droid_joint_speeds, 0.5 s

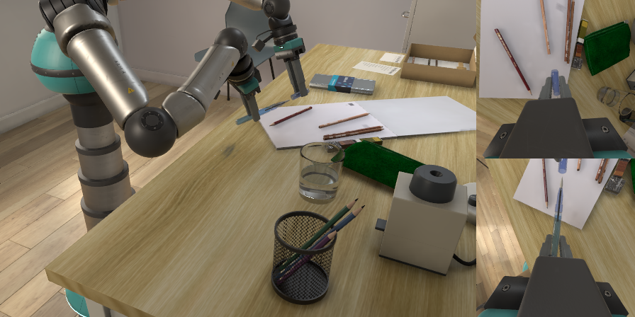R joints 26 48 -26 125 61 -86 31, 398 -142 92, 34 35 -87, 32 -91 -24, 15. L joints 95 4 -106 60 100 -56 71, 545 -95 121, 25 -29 -92, 22 -91 34, 14. Torso joints 273. Camera 115 -1044 504, 23 84 -50, 97 -26 1

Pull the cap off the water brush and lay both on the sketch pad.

[0.00, 0.00, 0.00, 0.01, 0.01, -0.01, 0.01, 1.00, 0.00, -0.02, -0.01, -0.10, 0.07, -0.04, -0.09, 1.00, -0.004]
